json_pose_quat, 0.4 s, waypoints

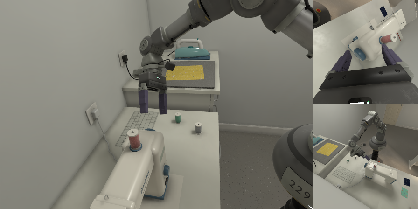R 418 -395 1068, 35 53 -77, 81 24 54, 90. Camera 642 80 1417, -38 -76 -53, -86 50 -10
{"arm": {"position": [0.418, -0.395, 1.068], "rotation": [0.002, 0.515, 0.787, 0.340], "gripper": 0.090}}

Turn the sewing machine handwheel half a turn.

{"arm": {"position": [0.401, -0.417, 1.038], "rotation": [-0.084, 0.582, 0.626, 0.512]}}
